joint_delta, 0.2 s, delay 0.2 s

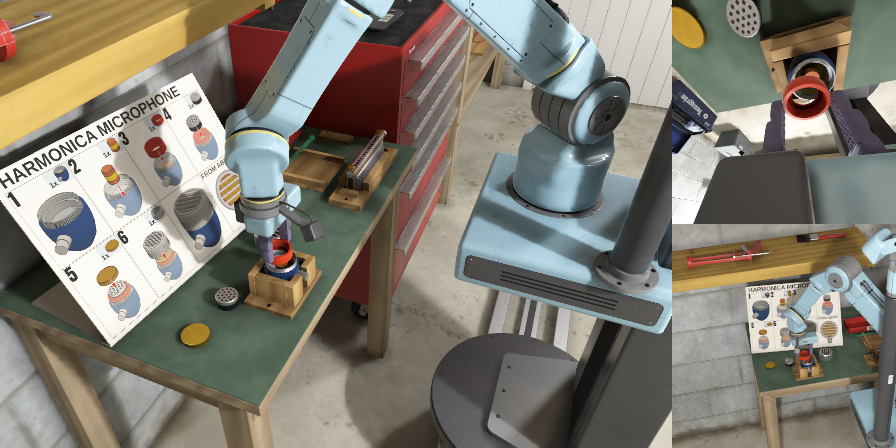R joints -45 44 -5 102 -4 40 27, 449 351 111, 0 0 -100, -1 -100 0, 46. Torso joints 512. Base. Camera 90 904 667, 32 -72 -61, -92 -40 -1

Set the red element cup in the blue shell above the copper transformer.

R511504502514505480495496 B500500500
